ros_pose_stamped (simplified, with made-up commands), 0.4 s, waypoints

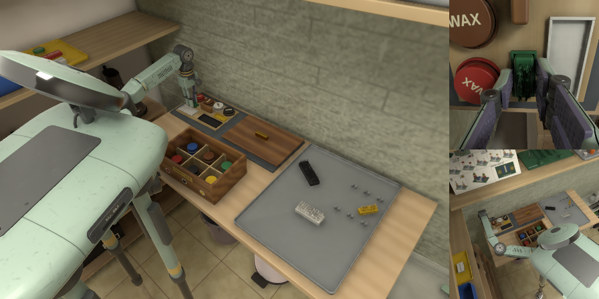R 821 156 38, 0 0 -100, -96 30 0, 25. Base. Camera -213 -560 864, 64 35 -69, 41 -91 -8
pose: {position: {x: 0.8215, y: 0.1559, z: 0.0383}, orientation: {x: 0.594, y: -0.805, z: 0.001, w: 0.000}}
gripper: {position: 0.0251}
base: {forward: 0.0000, left: 0.0000, turn_left: 0.000}

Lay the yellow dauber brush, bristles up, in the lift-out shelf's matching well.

pose: {position: {x: 0.8216, y: 0.1560, z: 0.0690}, orientation: {x: 0.594, y: -0.805, z: 0.000, w: 0.001}}
base: {forward: -0.0002, left: -0.0002, turn_left: 0.000}
